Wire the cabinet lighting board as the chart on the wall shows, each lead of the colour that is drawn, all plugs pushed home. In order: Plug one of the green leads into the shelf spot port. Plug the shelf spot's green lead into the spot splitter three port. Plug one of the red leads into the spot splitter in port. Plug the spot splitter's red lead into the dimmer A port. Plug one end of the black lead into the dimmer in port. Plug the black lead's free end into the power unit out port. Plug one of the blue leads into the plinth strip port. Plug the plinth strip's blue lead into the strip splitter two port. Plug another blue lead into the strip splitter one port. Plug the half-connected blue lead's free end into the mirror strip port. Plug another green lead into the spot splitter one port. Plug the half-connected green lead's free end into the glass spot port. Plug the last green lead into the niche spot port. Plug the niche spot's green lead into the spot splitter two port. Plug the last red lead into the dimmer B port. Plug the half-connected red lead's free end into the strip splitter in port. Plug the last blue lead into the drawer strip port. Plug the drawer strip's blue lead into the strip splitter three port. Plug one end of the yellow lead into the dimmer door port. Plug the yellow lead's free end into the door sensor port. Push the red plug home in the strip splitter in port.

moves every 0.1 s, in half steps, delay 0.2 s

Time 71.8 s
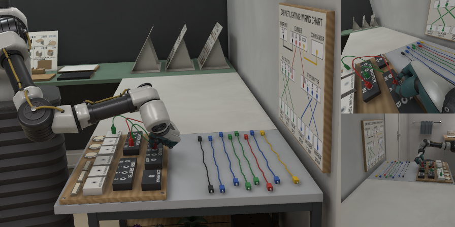C515 R481623622457574551576499565000t516536624i517558626m507545563r490543556l478542551e405585576

R494514500
hold
R493514498
R495512498t501524490i504472487
R496512499
hold
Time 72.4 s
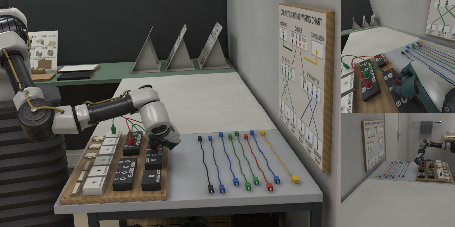C515 R481623622457574551576499565000t517537624i517558626m507545563r490543556l478542551e405586576

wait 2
R496504501t500512496i502485495
R499498503t499500500i500499500
R499496503t500498500i500502500
Rt500496500i499504500
Rt500492500i499508499m500500502r500499502l500499501
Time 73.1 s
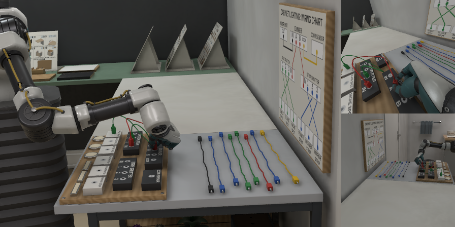C515 R481623622457574551576499565001t517536624i516559627m507545563r490543556l478542551e405585576

Rt499492500m500497504r500500504l501498505
Rt499496500i499503499m500499507r500499504l500499503
R500492500m500500504r500498506l501498505
R507470489t499501500m499501505l500499504
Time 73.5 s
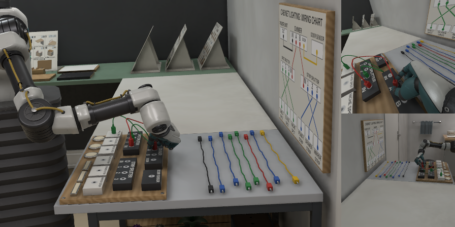C515 R481623622456574551576500565012t516528624i516566626m507544565r490542558l478541553e405585576

R519440481500502500500i500499500m499500505r500499505
R525404487496504499500r500500502l500500502
R529380504494508500500r500500502
R540374535489514498500l501500501
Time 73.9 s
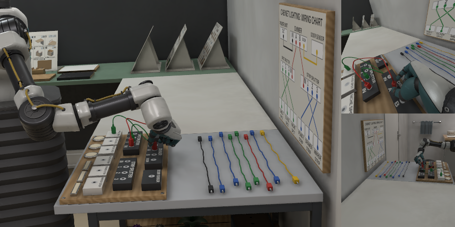C515 R483618620457574551576500565012t515528624i515567625m506543572r490540564l478539558e406583574

R557388558488520496500
R571424579490524495500
R579460584494528494500
R578502583496530495500
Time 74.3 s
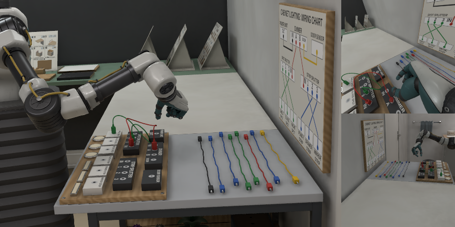C515 R491597625462578549581503558012t515528624i515566626m506543574r490540566l479539559e413578575

R572530576496530495500
R559552566497526497500
R547558553499520496500
R527544533499512496500
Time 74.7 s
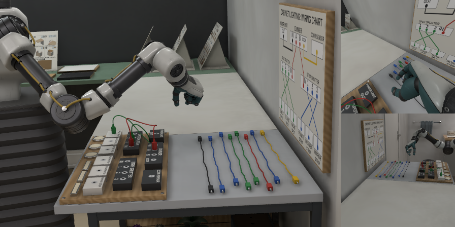C515 R506595639473581553591502542012t515528624i515566626m506543574r490540566l479539559e424588595

hold
R501504502
hold
hold
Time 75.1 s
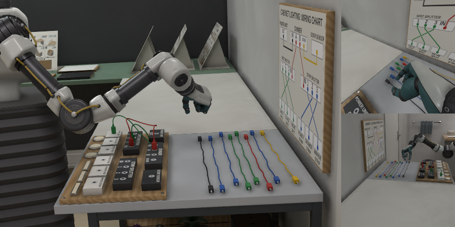C515 R513603647480581554594501534012t515528624i515566626m506543574r490540566l479539559e425592607

R498496501500502500500
R500496500 B499499502
R501496497 B497498504
R502498495500502500500 B495497506
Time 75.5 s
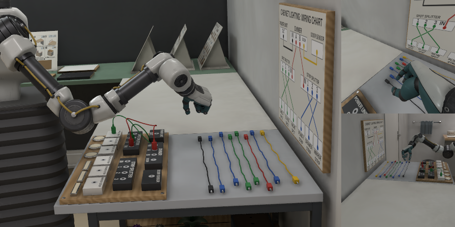C515 R513603647480582554594501533012t515528624i515566626m506543574r490540566l479539559e425593607

R503496490500504500500 B494497508
R505496490500504500500 B492496510
R509496488500506500500 B491495511
R511496488500506500500 B490495513
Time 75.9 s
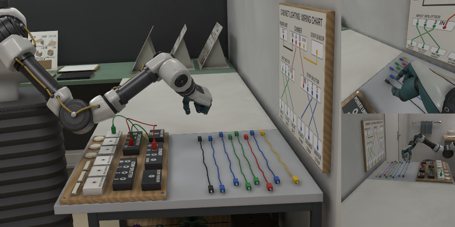C515 R513603647480581554594501533012t515528624i515566626m506543574r490540566l479539559e425592606

R514496485499506498500 B489494514
R514496485499506498500 B487493516
R515496482500508500500 B486492517
R513496478500508500500 B486493518
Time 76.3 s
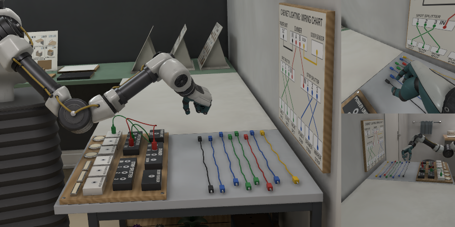C515 R513603647480581554594501533012t515528624i515566626m506543574r490540566l479539559e425591605

R514496480500508500500 B486492518
R517496481500508500500 B485492519
R517496481500510500500 B485492519
R516496479497510499500 B485492519
